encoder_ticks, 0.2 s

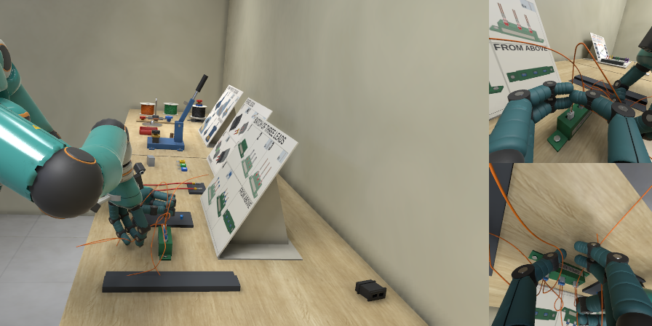R joints 72 41 -67 119 53 -83 -39, 411 -27 31, 23 18 -96, -61 79 0, 11, tips 0 -15 146, 12 14 146, -12 13 146. L joints 29 44 -44 108 52 4 80, 479 34 73, 62 -78 -2, -78 -62 4, 0, tips 0 7 130, 12 -4 132, -12 -5 131. Torso joints 450. Base. Camera 421 -1020 435, 21 95 -22, 98 -19 9
2870,2520,1289,3403,2653,1101,1608,11,0,-15,146,12,14,146,-12,13,146,2376,2554,1546,3282,2639,2099,2953,0,0,7,130,12,-4,132,-12,-5,131,450,0,0,2048

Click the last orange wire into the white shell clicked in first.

2870,2520,1289,3402,2653,1101,1608,11,0,-15,146,12,14,146,-12,13,146,2378,2555,1541,3277,2638,2105,2954,0,0,3,127,12,0,129,-12,0,129,450,0,0,2048
